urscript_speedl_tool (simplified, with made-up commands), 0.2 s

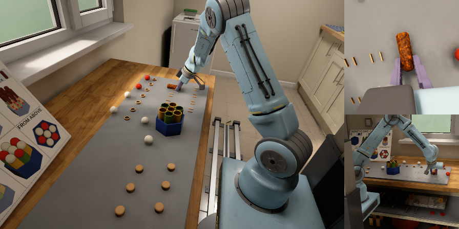R 66 468 869, -41 91 10, 22 -1 97, 23. Base. Camera 495, 5 59 81, 100 -8 0

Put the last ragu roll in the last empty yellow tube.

speedl(in_tool([0.006, 0.001, -0.009, -0.01, -0.13, -0.01]), a=5)
rq_move(178)
set_base([0.000, 0.000, 0.00])
